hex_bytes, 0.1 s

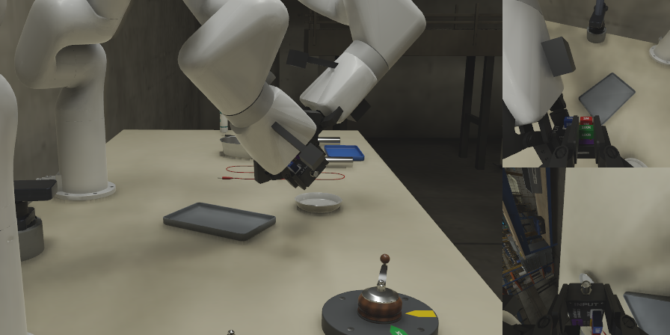R 84 225 945, 55 69 47, -67 70 -24, 44. L 78 185 993, -67 70 -24, -34 0 94, 19. Camera 349, 0 23 97, 100 0 0

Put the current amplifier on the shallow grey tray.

8018008008008008009BC7FC7F97FB8007FF7A5FEF
